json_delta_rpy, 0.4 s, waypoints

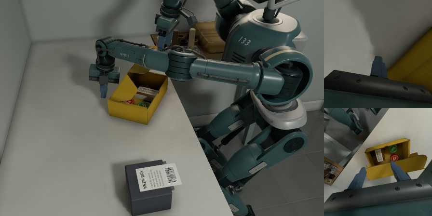R 378 -25 243, 12 -8 -99, 47 88 -1, 70. L 612 -25 40, 14 -1 -99, -99 6 -14, 0. Base. Camera 508 917 718, -11 -77 -62, -99 11 3

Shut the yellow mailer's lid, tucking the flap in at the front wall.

{"right": {"position": {"x": 79.7, "y": -40.7, "z": -4.3}, "rotation": {"roll": 0.1, "pitch": 0.0, "yaw": 0.2}}, "left": {"position": {"x": 0.4, "y": -0.1, "z": -0.5}}, "base": {"forward": 0.1, "left": -0.2, "turn_left": 0.0}}
